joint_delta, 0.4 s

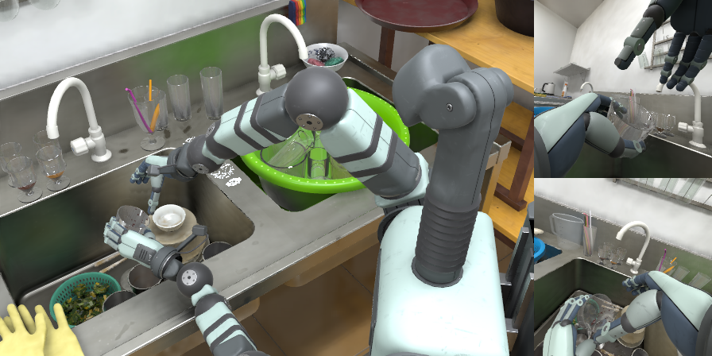R joints 150 -14 -15 112 -3 8 65, 596 -260 437, 46 27 -85, 61 -79 7, 81, tips 12 -8 104, 18 87 105, 3 87 105, -10 88 102. L joints 59 -20 87 39 -41 26 -66, 637 -244 358, 58 -78 -24, -75 -39 -53, 51, tips 13 -7 104, 17 -71 105, 3 -70 105, -11 -70 102. Torso joints 629. Camera 161 598 1257, 16 -75 -65, -98 -18 -3

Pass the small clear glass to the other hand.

R496505509498510503499500t500500500i500499500m500500500r500500500 L500500500501500500500485t501476497i500513499m500508499r500503500
